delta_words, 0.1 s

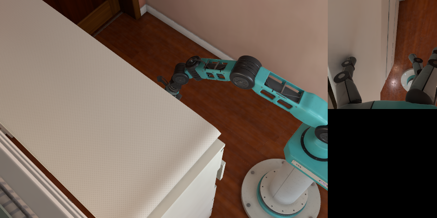R -105 1532 859, -40 91 -12, 56 35 75, 101, tips 0 -59 122, 19 86 108, 0 57 123, -19 86 108. Camera 1663, -6 88 47, 100 7 0

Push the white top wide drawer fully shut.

R left 16 up 1 near 18 tipaway 0 open 4t500490496i500500501m500500500r500500501
